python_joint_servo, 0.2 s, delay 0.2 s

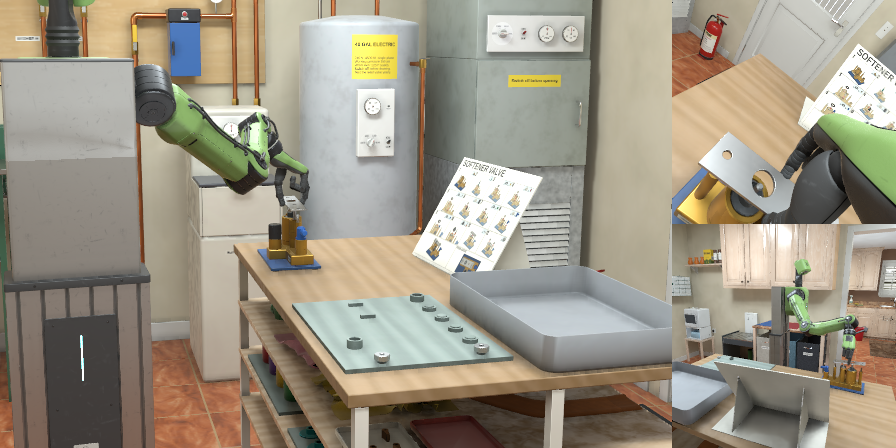R joints 35 43 70 -99 67, 506 -592 978, -2 0 -100, -2 -100 0, 25, tips 15 18 125, 15 72 125, 6 45 63, -10 43 56. Torso joints 743. Base. Camera -2017 82 1401, 94 -30 -18, -30 -95 0
arm.servo_j([0.607, 0.756, 1.229, -1.730, 1.173])
arm.gripper.move(0.025)
arm.move_thumb(0.015, 0.018, 0.125)
arm.move_index(0.015, 0.072, 0.125)
arm.move_middle(0.006, 0.045, 0.063)
arm.move_ring(-0.010, 0.043, 0.056)
torso.move(0.743)
base.move(0.000, 0.000, 0.000)

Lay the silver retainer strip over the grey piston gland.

arm.servo_j([0.621, 0.755, 1.206, -1.730, 1.169])
arm.gripper.move(0.010)
arm.move_thumb(0.016, 0.035, 0.122)
arm.move_index(0.017, 0.058, 0.122)
